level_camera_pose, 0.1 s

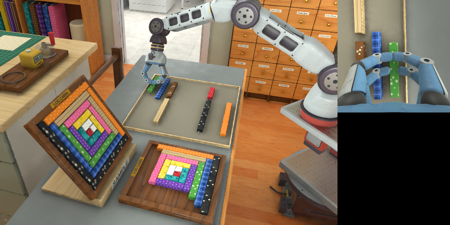R -60 724 1249, -11 90 -42, -96 0 27, 0, tips 18 -9 130, 18 4 131, -18 16 131, -18 -16 131. Base. Camera 758, 1 58 82, 100 -2 0
R485681562489590458404500527000t500500500i500500500m500500500r500500500 B500500500

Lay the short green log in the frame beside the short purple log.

R485675556486590459406500533000t500502499i500497498m500496499r500503498
